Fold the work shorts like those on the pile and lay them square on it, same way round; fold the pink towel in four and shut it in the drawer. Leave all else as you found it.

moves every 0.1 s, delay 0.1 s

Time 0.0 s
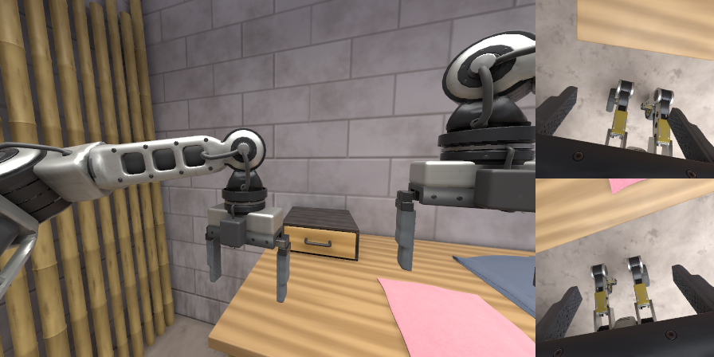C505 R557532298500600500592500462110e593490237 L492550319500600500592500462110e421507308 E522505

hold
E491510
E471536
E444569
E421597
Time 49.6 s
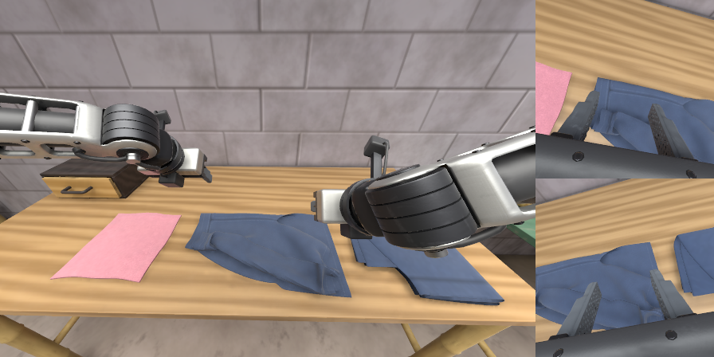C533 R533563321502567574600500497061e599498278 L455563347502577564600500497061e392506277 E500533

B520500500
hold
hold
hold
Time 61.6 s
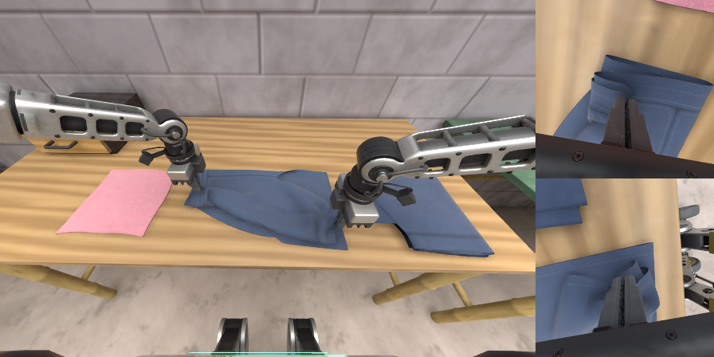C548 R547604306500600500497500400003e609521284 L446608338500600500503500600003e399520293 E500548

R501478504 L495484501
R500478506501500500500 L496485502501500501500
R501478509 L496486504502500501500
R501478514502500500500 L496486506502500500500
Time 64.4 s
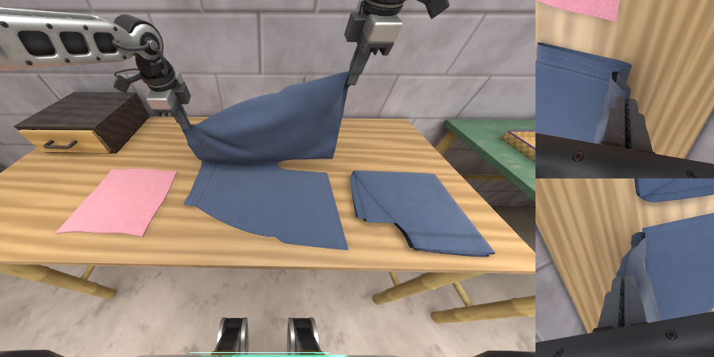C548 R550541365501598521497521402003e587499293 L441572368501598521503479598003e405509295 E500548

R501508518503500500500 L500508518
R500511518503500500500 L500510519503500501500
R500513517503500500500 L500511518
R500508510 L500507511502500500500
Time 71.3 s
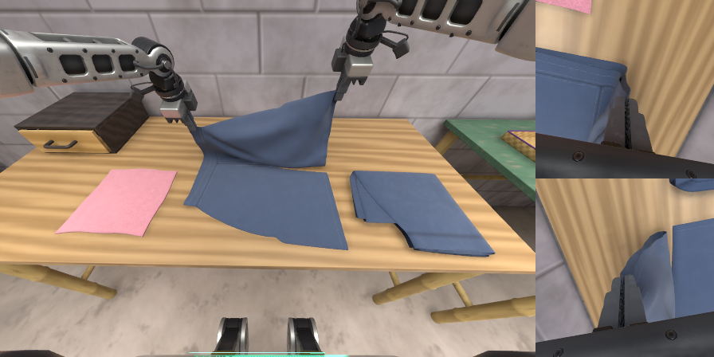C548 R551557381501595531497531405003e584508299 L441580378501596529502471596003e408514298 E500548

R501505512 L500500505
R501506506 L499501502
R500509502 L499502501
R501512501 L499504500
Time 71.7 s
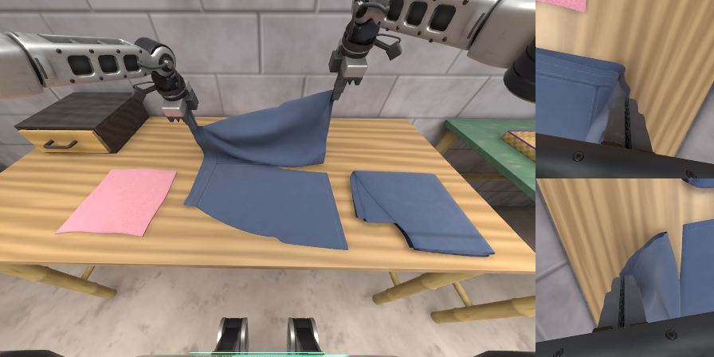C548 R551559385501595531498531405003e578511302 L441581380501596529503471596003e410515299 E500548

R501516500 L500506500
R502518500 L500507500
R502518500 L499507500
R501511500 L499505500
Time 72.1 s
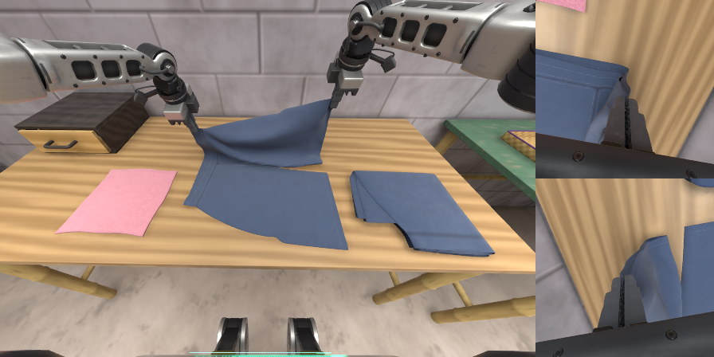C548 R552566386501595531498531405003e579513302 L441583380501596529502471596003e410516299 E500548

R500504500
hold
hold
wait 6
R501499491e509492495 L500499496
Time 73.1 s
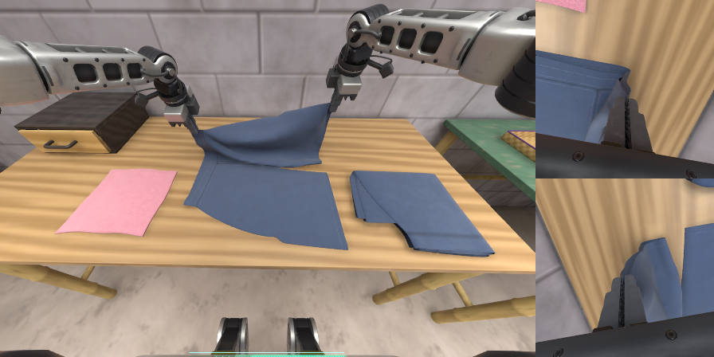C548 R552568386501595531497531405003e580515302 L441584380501596529502471596003e410517300 E500548

R501499481 L500500492
R501499477 L500499490501500500500e493493495
R501500478 L500500490
R501500478 L500500490
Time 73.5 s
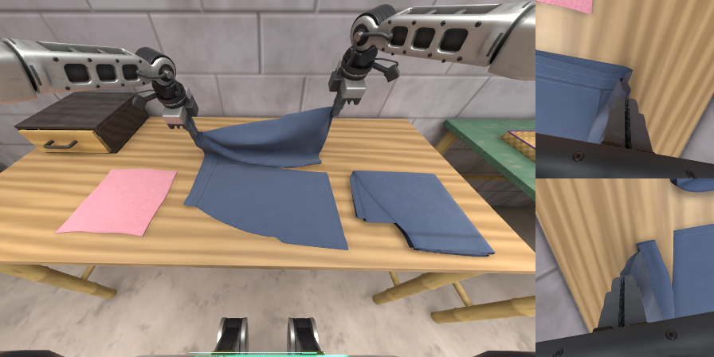C548 R552568378501595532497532405003e586511299 L441584377501595530503470595003e408516298 E500548

R500500478 L499501490
R500500478 L500499490501500500500
R500500478 L500499490
R500501478 L500501490501500500500
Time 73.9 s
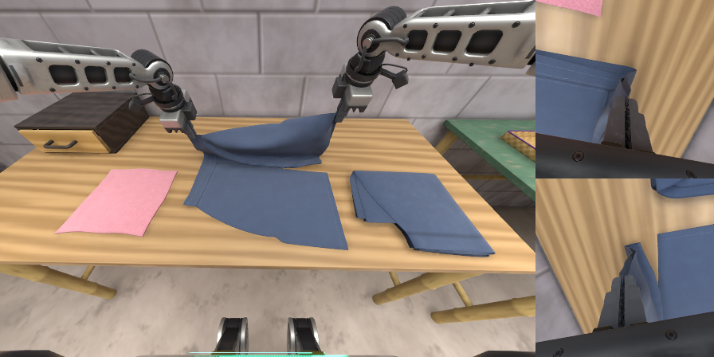C548 R552568369501595532497532405003e593509294 L441584372501595531503469595003e405514296 E500548

R500503478500500500500 L499502491502500500500
R500504478501500500500 L499504491
R500505478 L499505490502500500500
R500508478501500500500 L499506490502500500500
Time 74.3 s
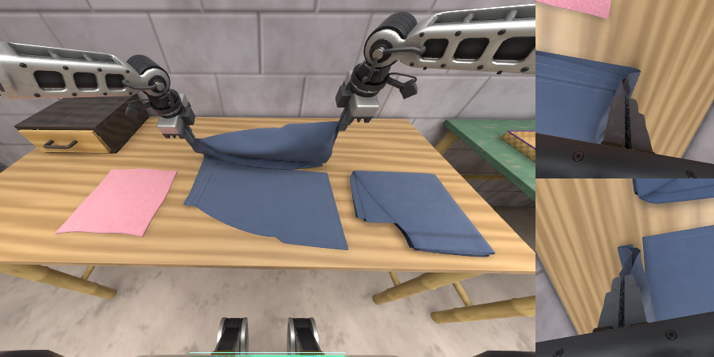C548 R552569359501595533497533405003e599508290 L440585368501595533502467595003e401513293 E500548

R499509478 L499507490502500500500
R499509478501500500500 L500508490
R500510478501500500500 L499508490502500500500
R500512477501500500500e511501490 L499508489502500500500
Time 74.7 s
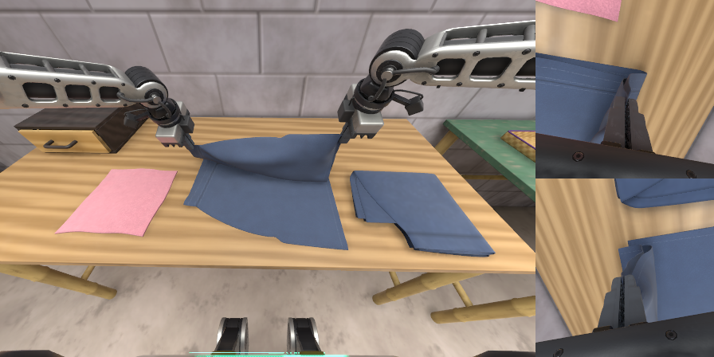C548 R552573350501594534497534406003e604509285 L440588364501594535502465594003e398513291 E500548

R499513477502500500500e509501491 L500508489502500500500
R499514477e509503492 L500509489502500500500e491508494
R499516477502500500500e509505492 L500509489503500500500e490509494
R500518476 L499510488503500500500
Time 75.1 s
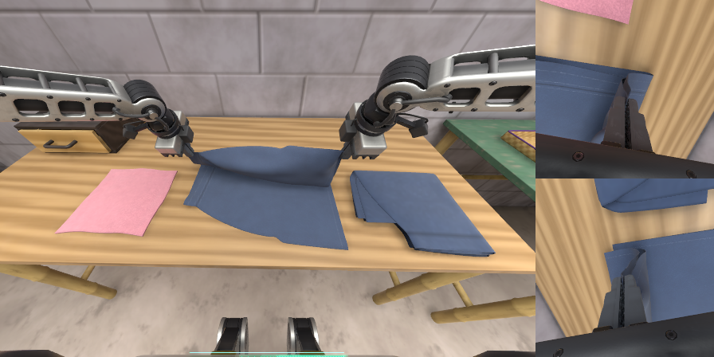C548 R551579340501593536497536407003e608510282 L440592359501593538502462593003e395515288 E500548

R500518476501500500500 L500510488503500500500
R500518477501500500500 L500510488502500500500
R499518477502500500500 L500510488502500500500
R499518477502500500500 L499510488503500500500
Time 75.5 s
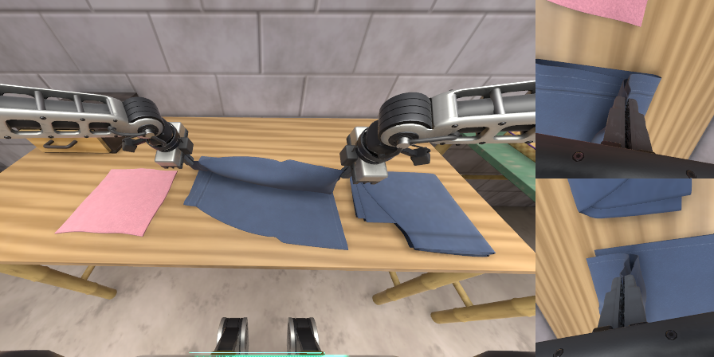C548 R551586330501592538497538408003e612513279 L440596354501591541503459591003e392517286 E500548

R499517477502500500500 L499510488503500500500e493510494
R499517478 L499510488503500500500e492514493
R499518478501500500500 L500510488503500500500e491513492
R500518478502500500500 L500509488503500500500
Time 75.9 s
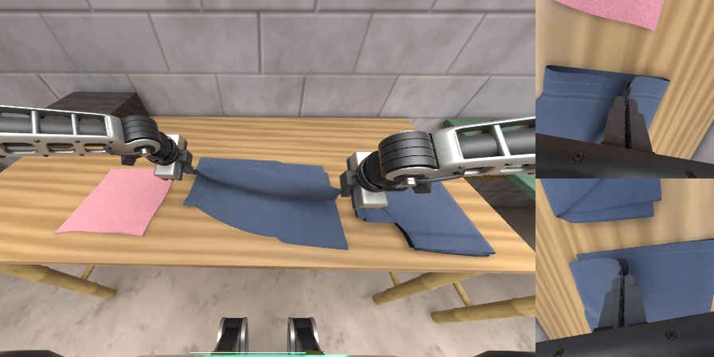C548 R550594321501591541497541409003e614517278 L440600349501589545503455589003e388521283 E500548

R499517478 L500509487503500500500
R499518478502500500500e504520498 L499510487503500500500
R499516480 L499510488503500500500
R500510487 L500506492
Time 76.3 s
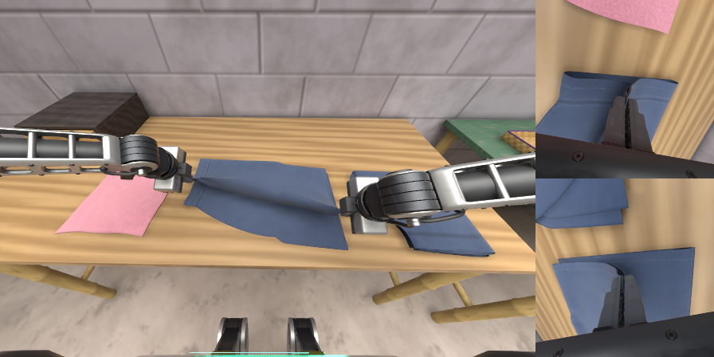C548 R550602311501590543497543410003e615524277 L439605343501587549503451587003e385525280 E500548

hold
hold
R500500500
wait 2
R500502494499500500500 L499501494503500500500
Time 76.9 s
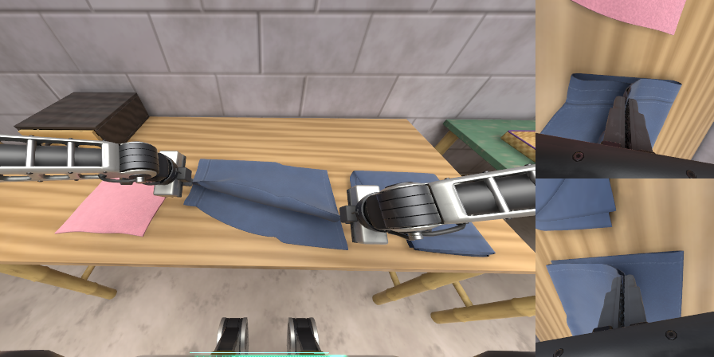C548 R550603309501590543497543410003e615526277 L440606342501587550503450587003e385526279 E500548

R500505488497500500500 L499502488505500500500
R500506486496500500500 L498504485506499500500
R500506487495500500500 L499504487506499500500
R500507488495500500500 L499505489506500500500
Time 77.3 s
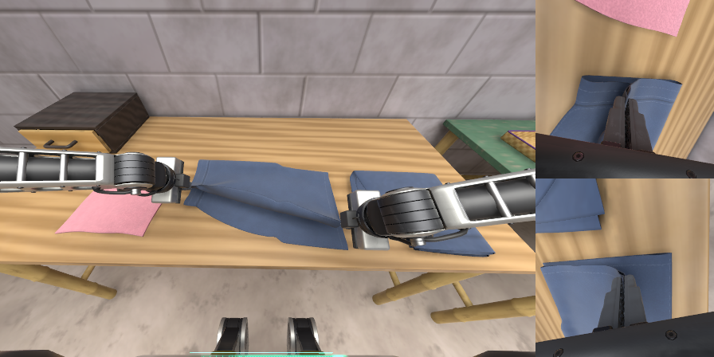C548 R550605306501592540497540408003e616527277 L439607338501584554502446584003e382528276 E500548

R500508490495500500500e502507498 L499505491505500500500e498505495
R500509491e504510496 L499506492504500500500e496509493
R501509493e503511496 L499507493e495512492
R501510494 L498509494502500500500
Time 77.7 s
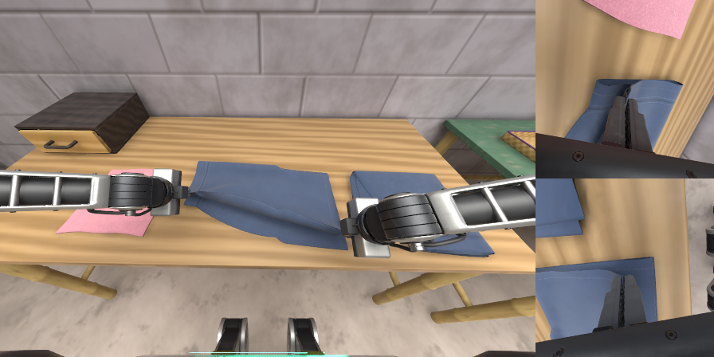C548 R550609301501594534497534406003e616530276 L439609334502580560502440580003e380531273 E500548

R500510495 L499509496
R500511495 L500510496502500500500
R501511496 L500511497
R501507497
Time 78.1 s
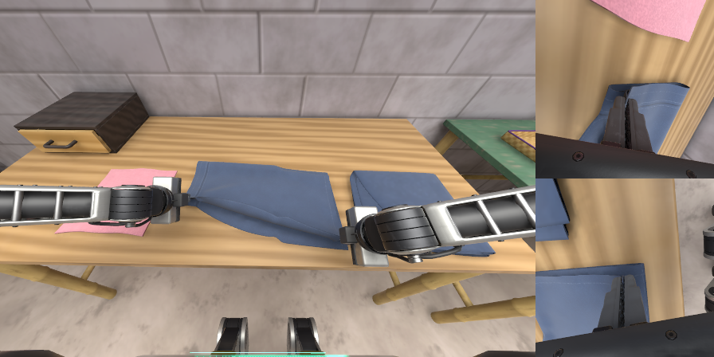C548 R550613299501594534497534406003e616534276 L439613332502578562502438578003e380535272 E500548

L500502500
hold
R500500500
R500500500499500500510 L500500500500500500510
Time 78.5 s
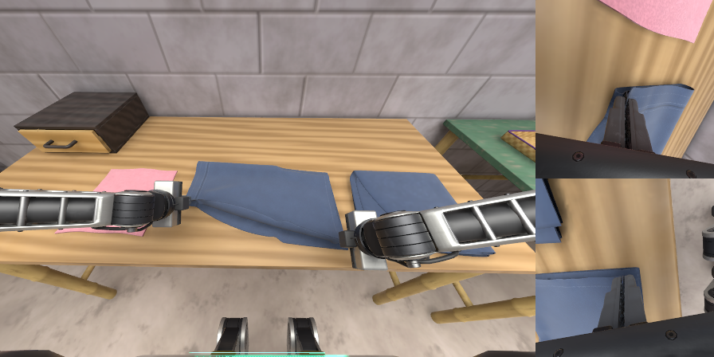C548 R550614298501594534497534406003e616535276 L439614331502578562502438578003e380536272 E500548

R500500499498500500508 L500499499499500500508
R499499498497500500509 L500499498497500500509
R498500496496500500500 L500498497495500500500
R498500494495500501500 L500498496495500500500
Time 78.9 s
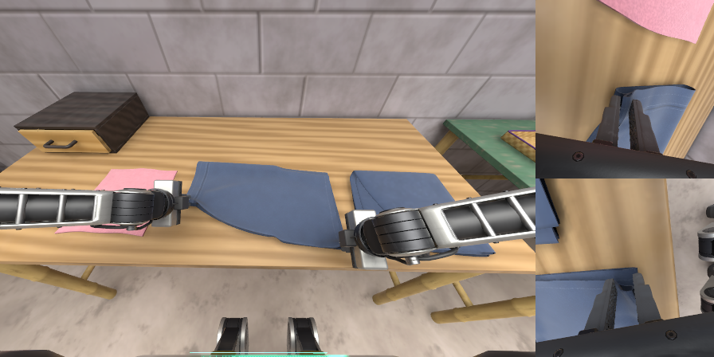C548 R550614297501595531497531405022e616534276 L438614331502580560502440580022e380535272 E500548

R499500492493500501500 L500499493493500500500
R499500489491500500500 L499499490490500501500
R499500486491500500500 L498499488488500501500
R498500485491500500503 L499499488488500500500
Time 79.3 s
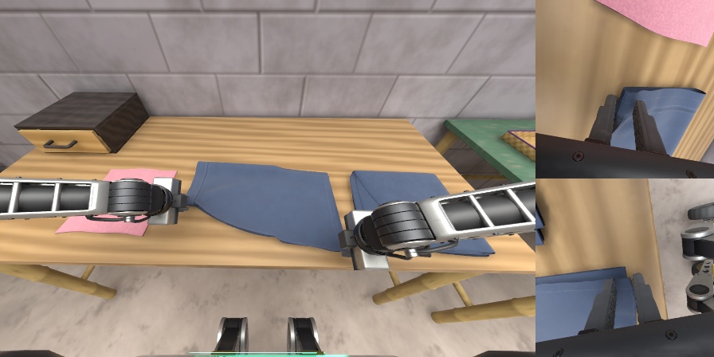C548 R549615293501598520497520402022e616533277 L438613327501587550502450587022e380533272 E500548

R499500486490500500500 L499498489488500500503
R499499490491499500506e496495504 L498497491488500500509
R499495494493500500500e499492503 L498494494488500500500e503489505
R498490498495500500507 L499490497488500500506
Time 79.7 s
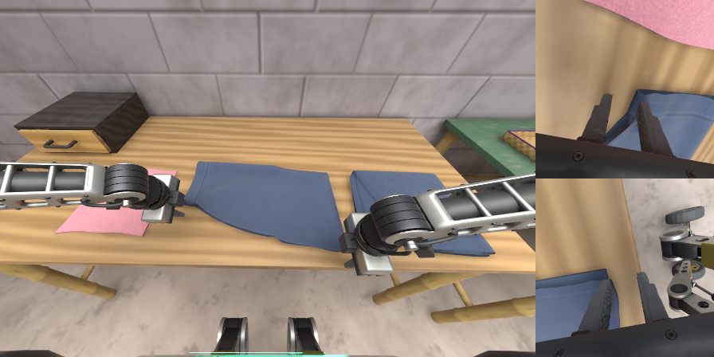C548 R549614288500600508498508400031e615532277 L437612323501594534502466594031e380530272 E500548

R498483501497500500500 L500484499488500501500
R498476504497500500506 L499479500488500501507
R498470506497500500500 L499474502488500500500
R498470507497500500500 L500474503489500500500
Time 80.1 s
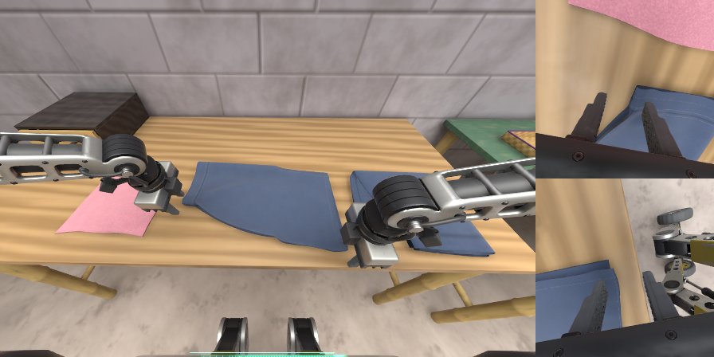C548 R548606289500600502497502400044e615528277 L437605323500599517503483598044e382525275 E500548

R499480504 L500483502493500500500
R500493502499500500500
hold
hold
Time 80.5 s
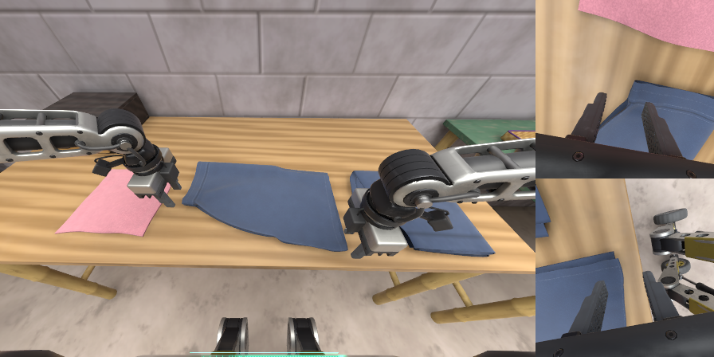C548 R547599291500600500497500400044e615524277 L437599323500600509503491600044e383522276 E500548

B500500499
B507500489
B517500472
L501500502 B527499457
R501501501 B529499454
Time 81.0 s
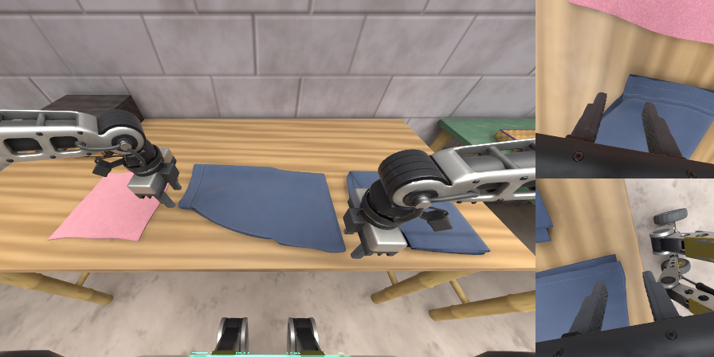C548 R548599291500600500497500400044e616524277 L437599324500600509503491600044e383522277 E500548

L501500501 B524499463
L500500499 B512500481
R499499499
hold
